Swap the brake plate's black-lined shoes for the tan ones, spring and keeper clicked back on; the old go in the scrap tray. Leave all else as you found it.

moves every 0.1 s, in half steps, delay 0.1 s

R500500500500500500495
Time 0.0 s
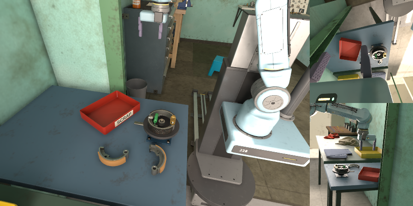C537 R508557437501600500598499483072e582497404

R503508483500510500500
R509518458500524500491
R512528435500538500500
R516536418500548500492
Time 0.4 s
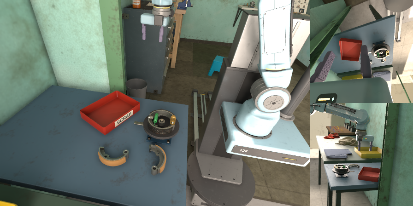C537 R509561428501600500594499466060e585495400

R519540409500554500500
R520540403500558500492
R518540407500556500500
R519540404500556500492
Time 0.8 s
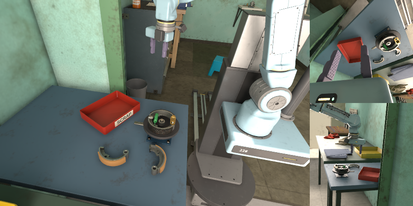C537 R514569408501600500573499431046e590493394

R519542404498558501500
R519542404498558501492
R518540407500556500500
R520540406500556500492
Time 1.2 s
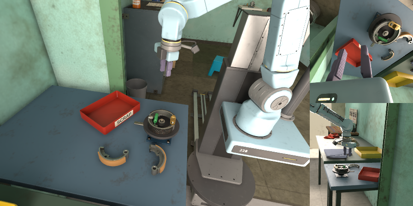C537 R518579387500600500537500407032e592493388

R520540406500556500500
R518540407500556500495
R514536419500550500500
R513528436499540498500
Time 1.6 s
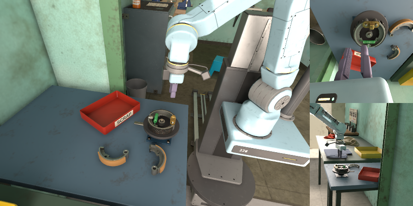C537 R522587367500600501497501400020e591493381

R510516460497524499500
R503508483498510501500
R501502497500502500500
hold
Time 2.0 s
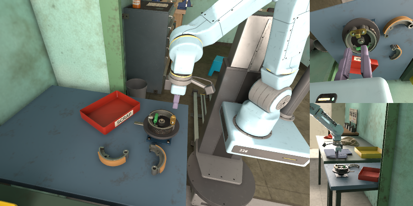C537 R523590362500600500486500401020e590494379

hold
R499510503
R501526502500502500500
R500538500
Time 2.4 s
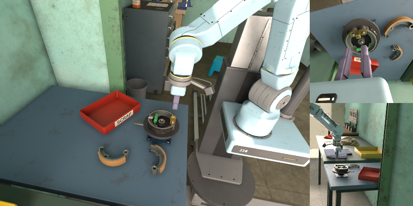C537 R523591362500600500486500401020e590494379

R502542499
R500542500502502499500
R500538500
R501530502
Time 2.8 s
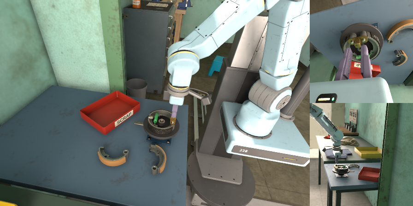C537 R524601362501600501484501401020e584497376

R502520503
R502510503
hold
hold
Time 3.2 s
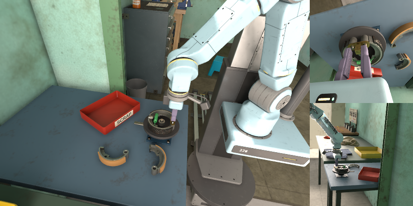C537 R524604363501600501484501401020e582497376

R498500501500500500480
hold
R500500500
hold
hold
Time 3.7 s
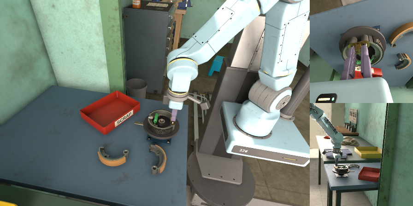C537 R524604363501600501484501401011e582497376

hold
hold
hold
R500488500
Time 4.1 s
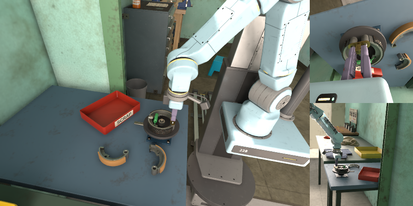C537 R524604363501600501484501401011e582497376

R499474498
R497462499
R488464496
R461478487
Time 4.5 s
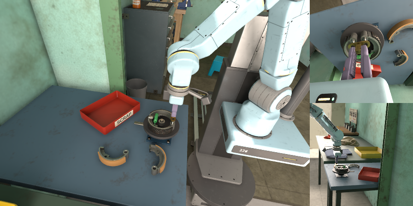C537 R523597363501600501484501401011e585496377

R431494478e450522490
R409502474
R400504472498500501500
R404522470
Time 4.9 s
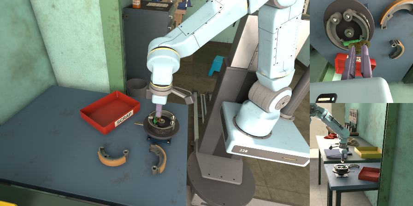C537 R505597357501600501484501401011e572503373

R410546472
R428572478
R450588485
R470582491
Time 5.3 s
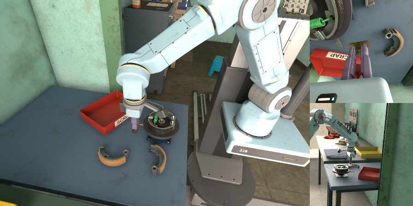C537 R489611352501600501484501401011e556516367

R485566495498500501500
R494542499
R498522501
hold
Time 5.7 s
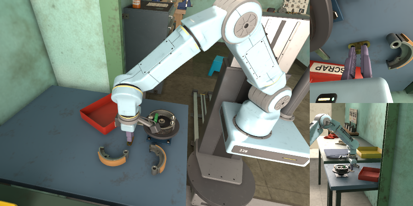C537 R487621351500600500484500401011e550521366

R500502500
hold
hold
R500502500500500500510
R500502500500500500506
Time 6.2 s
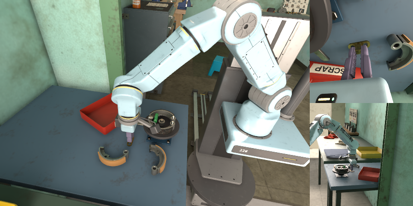C537 R487621351501600500484500401011e550521366

hold
hold
hold
hold
R501472497499500503503
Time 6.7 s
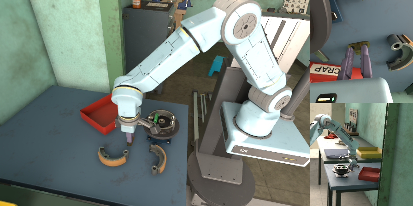C537 R487621351501600500484500401017e550521366

R501444497501500504526
R504416499502500511500
R512410504503500519521
R540430514505500530500
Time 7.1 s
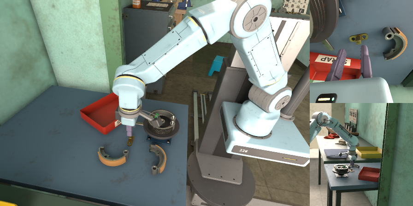C537 R487608351494600501484500401047e560512367

R563462523505500537500
R572482527506500539500
R569494529507502536500
R562502526507502533500e576470496
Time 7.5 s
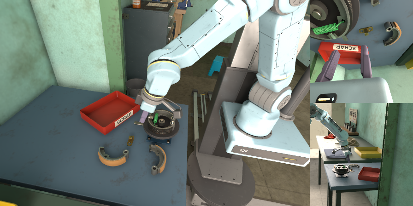C537 R500600356467594505484500401048e582499368

R555508522504500528500
R540514514503500522500
R520512506503500512500
R507504500
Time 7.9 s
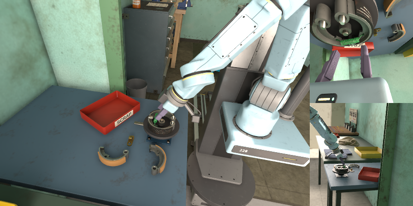C537 R510601361451587508484500401048e591497364

hold
R500500500500500500500
hold
R498502501
R491514501
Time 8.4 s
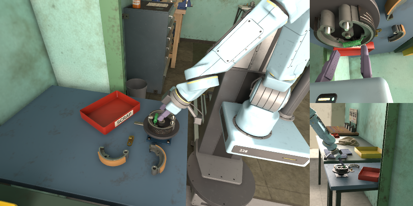C537 R511602361449586508484500401048e592497362

R483528504502500499500
R486528504
R492516505
R496506505
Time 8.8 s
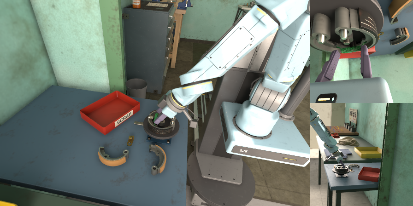C537 R509607362450586509484501401048e587500359

R498502501
hold
R500502500502500499460
R500502500502500499460
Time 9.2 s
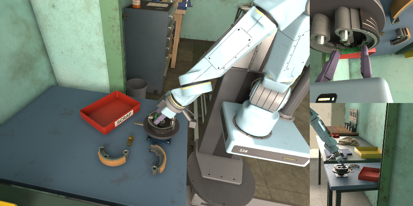C537 R508607362450586509484501401048e586500359

R500500500500500500460
R500500500500500500490
R500500500500500500490
R500500500500500500490
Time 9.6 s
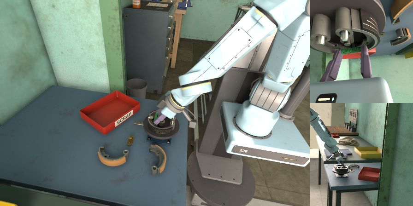C537 R508607362450586509484501401041e586500359

hold
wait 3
R499496503
R500490507
R501482509
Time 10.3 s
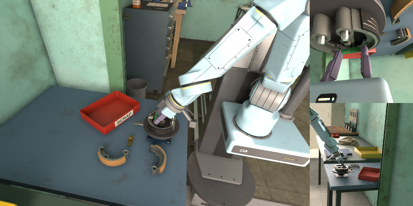C537 R508607362450586509484501401041e587500360

R500476507
R499462503501504497500
R501448502499504491500
R507460514496510479500
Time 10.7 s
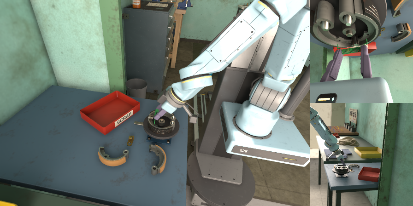C537 R508600363451587510483501401041e590496368

R513482527493514467500
R518494536489516457500
R525498546483520449500
R529502555481522441500
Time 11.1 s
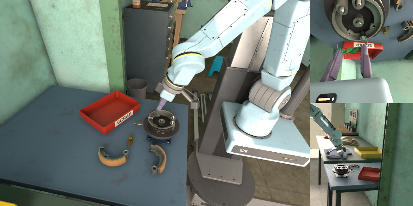C537 R511596368472596509474501403041e588495376

R529502560477524439500
R530506561471526438500
R530526561467528435500
R529552560465530435500
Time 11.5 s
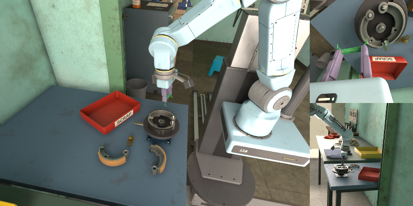C537 R518596382522597488455500411041e571501385

R526580550465526442500
R521596539468522454500
R512592526478516469500
R506572513487508484500
